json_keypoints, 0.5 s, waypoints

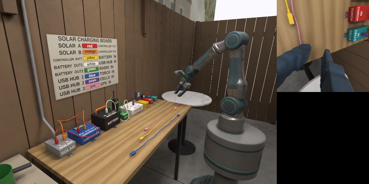R 499 -91 122, 51 -2 -86, 83 -23 50, 26. Base. Camera -163 1153 513, 65 -71 -27, -74 -67 0
{"arm": {"points": [437.4, -88.7, 224.8, 479.4, -85.2, 110.1, 518.1, -96.0, 133.4]}, "base": [0.0, 0.0, 0.000]}

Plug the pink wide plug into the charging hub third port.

{"arm": {"points": [445.5, -157.2, 235.5, 453.0, -159.8, 113.5, 497.4, -152.7, 124.9]}, "base": [0.1, -0.2, 0.000]}
